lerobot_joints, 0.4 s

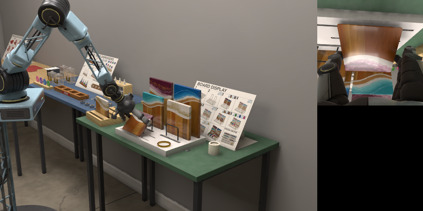R joints 45 42 41 128 -28 -10 -113, 694 19 104, 53 37 -77, -57 82 0, 144, tips 0 -88 176, 30 102 174, 0 79 177, -30 104 173. Torso joints 527. Base. Camera 595 -2060 812, 10 95 -29, 99 -10 0
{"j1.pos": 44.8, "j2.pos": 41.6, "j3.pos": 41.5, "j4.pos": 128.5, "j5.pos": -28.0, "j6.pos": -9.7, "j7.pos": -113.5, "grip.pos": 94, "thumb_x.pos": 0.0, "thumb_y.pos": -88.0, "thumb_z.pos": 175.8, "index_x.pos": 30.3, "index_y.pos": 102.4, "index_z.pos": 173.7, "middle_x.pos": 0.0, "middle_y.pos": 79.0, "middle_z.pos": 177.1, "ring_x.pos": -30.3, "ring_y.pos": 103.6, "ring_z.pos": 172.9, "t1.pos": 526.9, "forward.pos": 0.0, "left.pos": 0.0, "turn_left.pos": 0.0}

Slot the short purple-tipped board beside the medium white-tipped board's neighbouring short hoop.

{"j1.pos": 53.9, "j2.pos": 47.5, "j3.pos": 46.9, "j4.pos": 131.9, "j5.pos": -33.2, "j6.pos": -19.2, "j7.pos": -117.0, "grip.pos": 85, "thumb_x.pos": 0.0, "thumb_y.pos": -62.8, "thumb_z.pos": 182.4, "index_x.pos": 30.3, "index_y.pos": 108.3, "index_z.pos": 169.3, "middle_x.pos": 0.0, "middle_y.pos": 37.7, "middle_z.pos": 179.8, "ring_x.pos": -30.3, "ring_y.pos": 103.3, "ring_z.pos": 173.1, "t1.pos": 526.8, "forward.pos": 0.0, "left.pos": 0.0, "turn_left.pos": 0.0}
